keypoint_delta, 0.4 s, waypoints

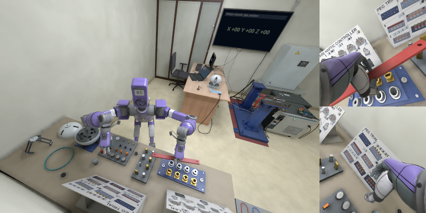R -309 758 439, 0 100 0, 6 0 -100, 54, tips 15 13 124, 24 81 125, 6 81 125, -10 40 66. L 164 834 415, -2 100 1, 15 0 99, 14, tips 18 -27 106, 18 -67 108, 6 -45 62, -10 -43 56. Base. Camera 1000, 3 63 78, 100 -6 0

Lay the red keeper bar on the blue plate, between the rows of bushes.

R500500500500500505500500496t500500500i500500500m500500500r500501500 L571588465497500484494499513t500491496i501509496m500500500r500500500 B500500500
